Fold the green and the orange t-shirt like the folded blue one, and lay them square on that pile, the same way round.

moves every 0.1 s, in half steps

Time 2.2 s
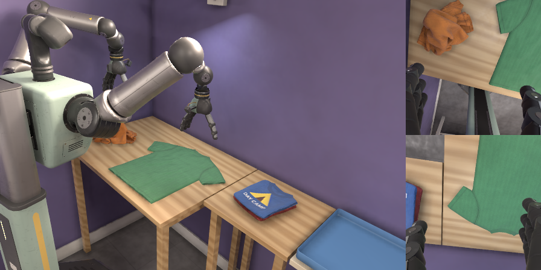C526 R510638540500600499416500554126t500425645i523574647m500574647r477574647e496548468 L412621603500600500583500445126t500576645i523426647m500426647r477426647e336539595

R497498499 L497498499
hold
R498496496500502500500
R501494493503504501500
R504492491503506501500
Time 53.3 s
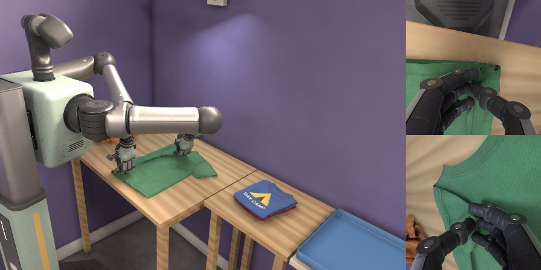C526 R487691592470581550548559435000t500494643i523503645m500512647r477503644e515604486 L426694545480597516425474561000t500506643i523498644m500489647r477496644e403585582

R496496502 L497498499
hold
hold
hold
R499500498 L501500497
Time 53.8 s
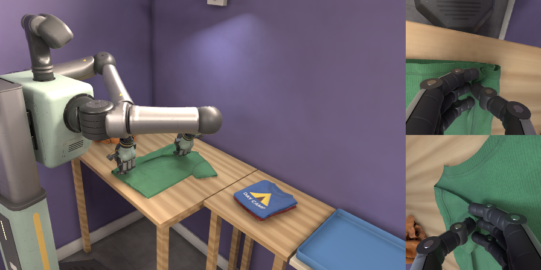C526 R487691593470581550548559435000t500494643i523503645m500512647r477503644e515604487 L426694545480597516425474561000t500506643i523498644m500489647r477496644e403585582

R501500497 L502500495499500498500
R502502495 L505500493496500497500
R504504494 L509500491496500496500
R504504494 L510500488497500495500
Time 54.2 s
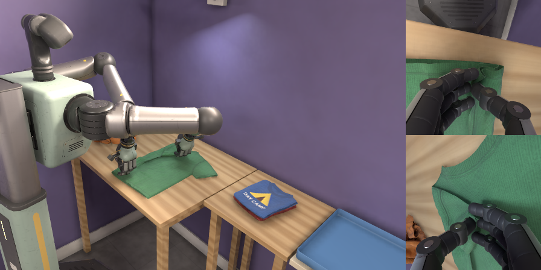C526 R488692592470581550548559435000t500494643i523503645m500512647r477503644e515604486 L428694543482597514424477561000t500506643i523498644m500489647r477496644e403585582

R504504494 L510500488497500495500
R502502495 L508500489496500496500
R500500496 L504498494
L501498497499500498500
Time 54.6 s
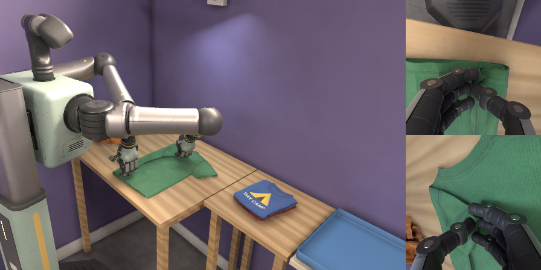C526 R489692591470581550548559435000t500494643i523503645m500512647r477503644e515604485 L430694542485598512424480562000t500506643i523498644m500489647r477496644e403586582

hold
hold
R499498498
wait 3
L496500500
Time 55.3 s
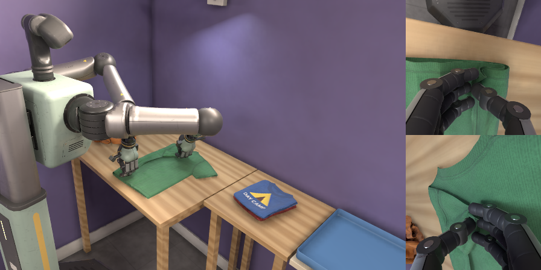C526 R489692591470581550548559435000t500494643i523503645m500512647r477503644e515604485 L431694541485598512424481562000t500506643i523498644m500489647r477496644e403586582

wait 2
L497498499
hold
Rt500505498 Lt500495498m500508497r500500501
Rt500501500i500503501m500494498r500503501 Lt500499500i500497501m500505498r500497501
Rt500496502i500506502m500497499r500506502 Lt500504501i500493502m500501499r500495502
Rt500494502i500507502m500498499r500507502 Lt500506502i500492502m500500499r500494502
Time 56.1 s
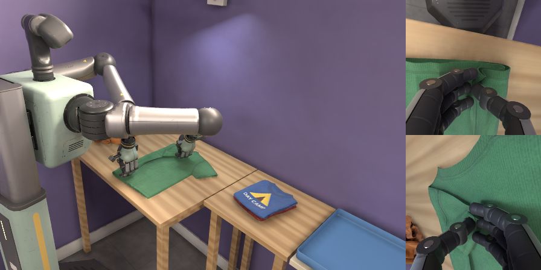C526 R489692591470581550548559435000t500494644i523505645m500512647r477505645e515604485 L430694541485598512424481562000t500506643i523496645m500490647r477494645e403586582

Rt500493501 Lt500507502
Rt500494501 Lt500505502
Ri500503500m500502500r500503500 Lt500504500i500497500m500498500r500497500
R497496499i500503500r500503500 L497498499t500503500m500498500r500497500
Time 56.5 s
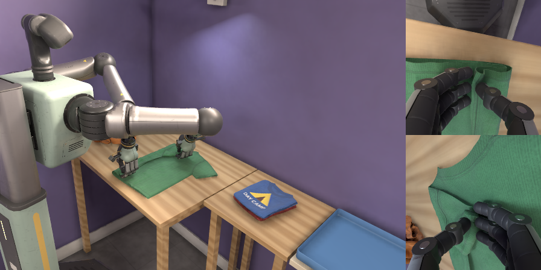C526 R489692591470581550548559435006t500487645i523510647m500510646r477510646e515604485 L430694541485598512424481562005t500512645i523490646m500489646r477490647e403586582

Rt500498500i500504500m500503500r500504500 Lt500503500i500497500m500497500r500496500
R499494498t500497500i500504500m500503500r500504500 Lt500503500i500497500m500497500
R499494498m500503500 L497496499t500503500i500496500m500496500r500497500
R499494498t500496500i500504500m500504500r500504500 Lt500504500i500496500m500496500r500496500e499492498
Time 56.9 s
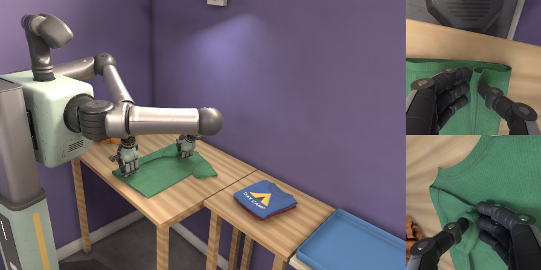C526 R489692591470581550548559435012t500485645i523514647m500514647r477514646e515604485 L430694541485598512424481562012t500515645i523486646m500486646r477486647e402585582

R498492496i500502500r500502500 L497494499r500497500
R502490495t500496500i500503500m500504500r500504500 L499492498t500504500i500497500m500497500r500496500
R504488494r500502500 L501488497i500497500m500497500
R506486490t500496500i500504500m500503500r500504500 L501484497t500503500i500497500m500497500r500497500
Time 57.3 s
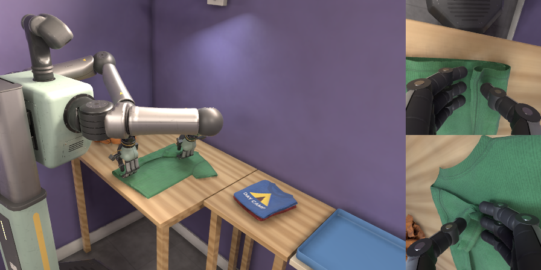C526 R490690590470581550548559435019t500481645i523517647m500518647r477518646e515604483 L431692541485598512424481562019t500519645i523483646m500482646r477482647e402584582

R507480487499500498500i500503500 L499478498499500498500
R508472485496498497500t500498500r500502500 L497474499t500502500
R507464483492496493500m500501500 L496470502496500496500
R508454480488496490500e496464506 L495464503495500494500
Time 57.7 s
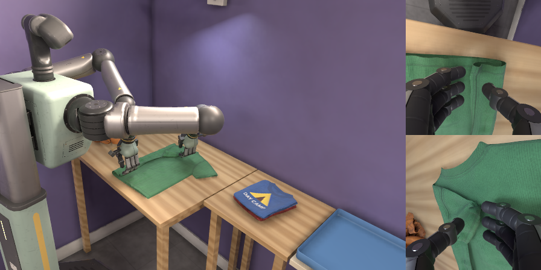C526 R492685586471583548550556434024t500478645i523520647m500519647r477520646e516600481 L431687541487599511423483562023t500521645i523481646m500481646r477480647e400581584

R508452480487494488500e495458512 L495462503495500494500
R509450482487492487500 L496464502495500494500
R508458485487494488500 L497468504495500494500
R503470487491496491500 L496478502496500496500
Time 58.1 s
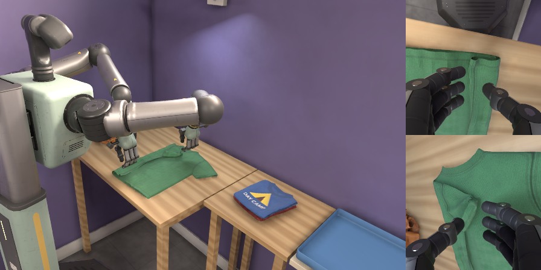C526 R495675582477589539558545432024t500478645i523520647m500520647r477520646e515592482 L431680542492599507423489562024t500522645i523481646m500480646r477480647e395577588

R501482493495498494500 L498486501496500497500
L497494499499500498500
hold
hold
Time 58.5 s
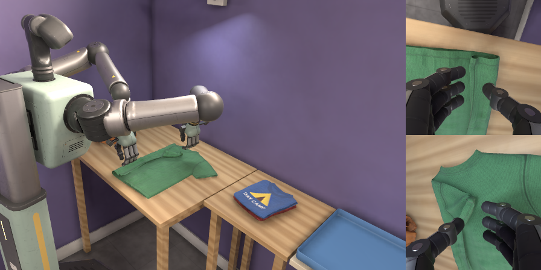C526 R495673581479591536559542431024t500478645i523520647m500520647r477520646e514590483 L431678542493600506423491563024t500522645i523481646m500480646r477480647e394576590

hold
B500499496
B500495486
B500489471
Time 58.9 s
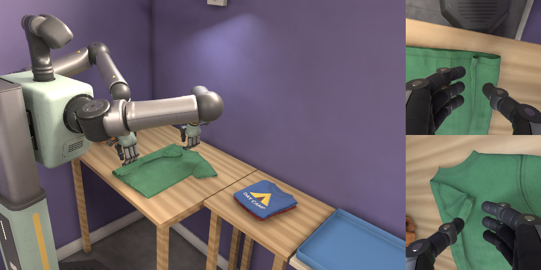C526 R497673579480591537558541430024t500478645i523520647m500520647r477520646e515590480 L432678541493600505424491564024t500522645i523481646m500480646r477480647e396576589

B500483456
B500479444
B499476435
B499475431
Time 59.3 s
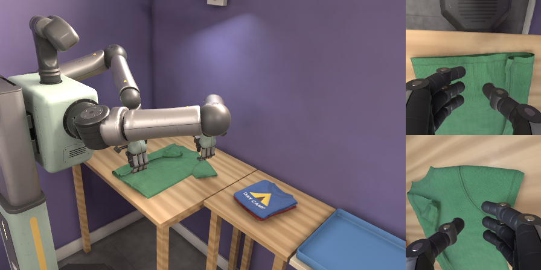C526 R517673553485591540546542422024t500478645i523520647m500520647r477520646e518590452 L446678525494600507435491575024t500522645i523481646m500480646r477480647e418576578

R494496501500498500500 B499474428
B499475432
B499477436
B499481447
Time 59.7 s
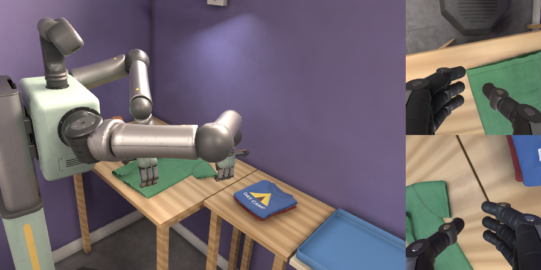C526 R535673514493591542530542414024t500478645i523520647m500520647r477520646e516590416 L461678501496600508452491587024t500522645i523481646m500480646r477480647e444576560

B499485459
B500490473
B500496488
hold
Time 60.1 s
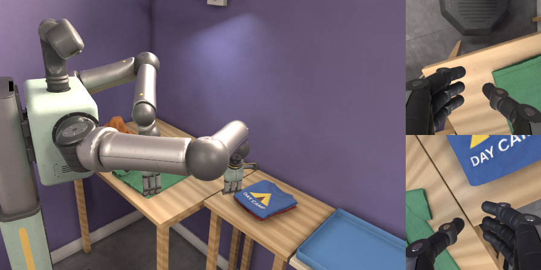C526 R541673496497590543522542412024t500478645i523520647m500520647r477520646e512590400 L465678490496600508460491591024t500522645i523481646m500480646r477480647e454576551

hold
hold
hold
hold
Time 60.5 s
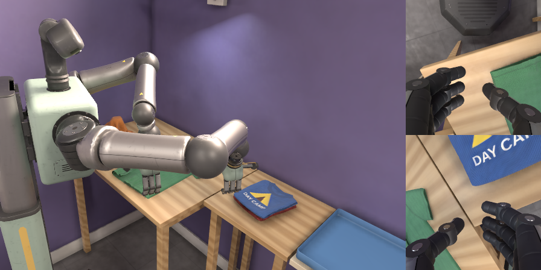C526 R540673497497591542522542412024t500478645i523520647m500520647r477520646e512590401 L465678491496600508460491591024t500522645i523481646m500480646r477480647e454576551

hold
hold
hold
R495498498499504503500t500501500i500499500m500499500r500499500 L499496516500508500500t500499500
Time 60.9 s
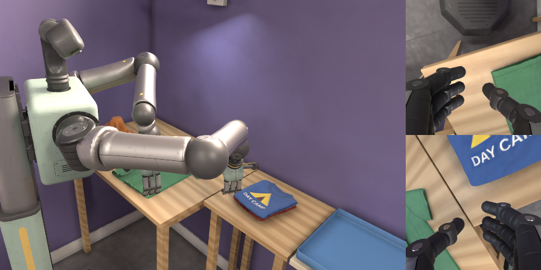C526 R540673497497591542522542412024t500478645i523520647m500520647r477520646e512590401 L465678491496600508460491591024t500522645i523481646m500480646r477480647e454576551

R492496493498510505500t500502500i500498500 L503494532498518501500t500498500i500501500m500501500r500501500
R487496488494520510500t500503499 L508490556496530502500t500497499
R484494486491526513500t500507498i500497499m500497499r500498499 L512486577496542502500t500499500
R479494484490532516500t500501500i500499500m500499500r500501500 L516482595496552502500t500498500
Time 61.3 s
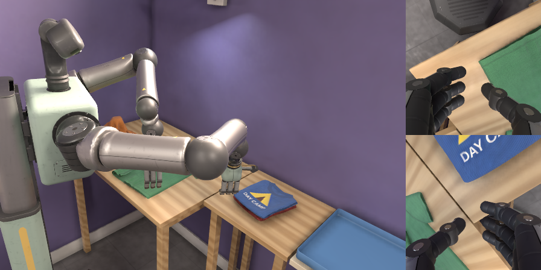C526 R538673494496592539507539408020t500481645i523518647m500519646r477519646e512590400 L467676502497600507480493598021t500520645i523481646m500481646r477481647e450573561

R477494480489538519500t500503499i500498500m500498500r500499500 L522482606495560503500t500495499i500502500m500502500r500503500
R475496477489542519500t500499501i500500501m500500501r500500501 L527484607495564503500t500499500r500502500
R474496475489544519500 L533486606497566504500t500497500e454476559
R472496476489542519500t500503500i500499500m500499500r500499500 L541488596499562503500t500500501r500501500e463478538
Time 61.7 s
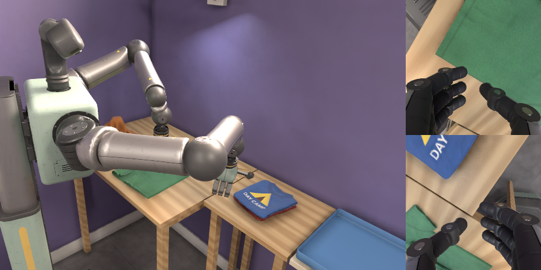C526 R533672489494594533474530408018t500482645i523518647m500518647r477519647e511590398 L473673525497600504526496596017t500518644i523483646m500483646r477483647e439568578

R473496478490540516500t500501500m500498500 L547492580497560504500t500499500e477486521
R470498479489540514500r500497500 L555496569499560503500t500495498i500503499m500503499r500504499
R463498485489538514500t500499500 L561500559499560503500t500501500i500501500m500501500r500501500
R453500490488540513500 L567502554500564504500t500501500
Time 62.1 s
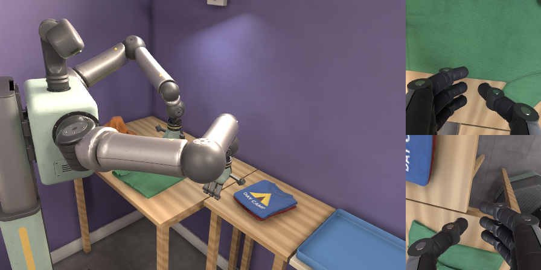C526 R527672485492596528445519419015t500483645i523517647m500516647r477517647e511590396 L485672541496600504565499576013t500515644i523484646m500484646r477485646e436566580

R443504493487544513500e503494505 L575506552502568504500
R436506498487548513500 L580508552501572502500
R435506504487548513500 L577508546499574503500
R430506508486548512500 L572508542502574504500e537534466
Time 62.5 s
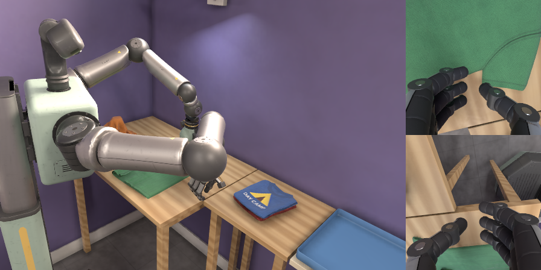C526 R515674484491598520419505442016t500482645i523517647m500516647r477516647e511590398 L502674552496600505595502532016t500517644i523484646m500484646r477485646e442567572

R434506511487546511500 L565510532502568504500e537550475
R438508515489544510500 L552514523499562503500e533550477
R442510518491542509500 L540512513501556502500e526540476
R443510520490542507500 L529512504501554502500e526534471
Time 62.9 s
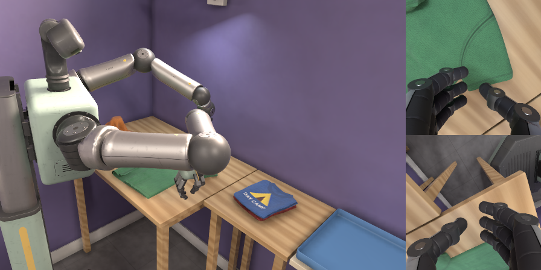C526 R502676486491598515404495471016t500482645i523517647m500516647r477516647e514590405 L515677557496600507599505486016t500517644i523484646m500484646r477485646e448576567

R445510525492542506500 L523512497502550504500e521530471
R442516531494542505500 L520516495502550504500e520530472
R439520535494546505500 L519520493500552504500e518532473
R437522540491548504500 L519522493500554504500e517532471
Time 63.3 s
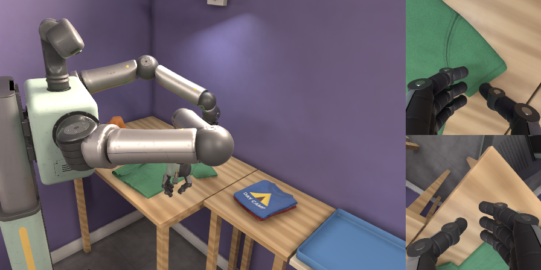C526 R489679492491599512401491504016t500482645i523517647m500516647r477516647e517591417 L520681556496600509586508449016t500517644i523484646m500484646r477485646e452582561

R438524542491548504500 L519522493499554503500e518536473
R438524542493546504500 L518520491499552503500e517536471
R440524541496544504500 L515522490498550505500e514534470
R443524538496542504500 L515520490500548504500e515538468
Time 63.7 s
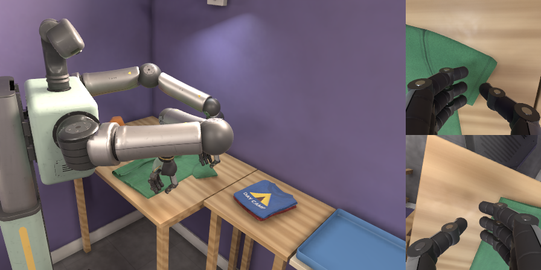C526 R477685501492599509408489538016t500482645i523517647m500516647r477516647e518594436 L524686554496599509560510420016t500517644i523484646m500484646r477485646e456589556

R448524535495540503500 L513518491499542503500e513538471
R455520531495534503500 L510516493499534503500e510530475
R463516525496526502500e490500552 L506514495499528503500e509526478
R476510519498518501500e490484538 L503508496501520502500e506522481
